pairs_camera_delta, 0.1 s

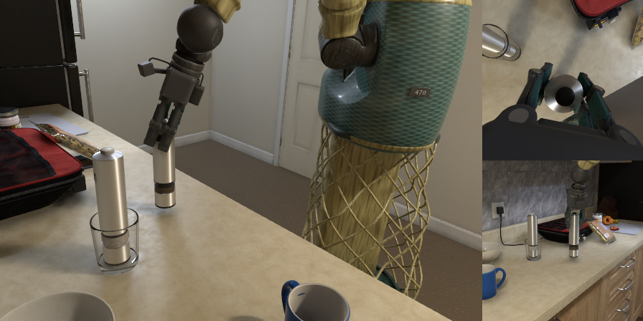R -169 -52 764, -40 85 34, -2 -38 93, 46. Camera 434, 5 -92 -38

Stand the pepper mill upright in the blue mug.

position x=+4 y=-46 z=-18 rotation rx=+0.2 ry=-2.8 rz=-1.2 grip=-10
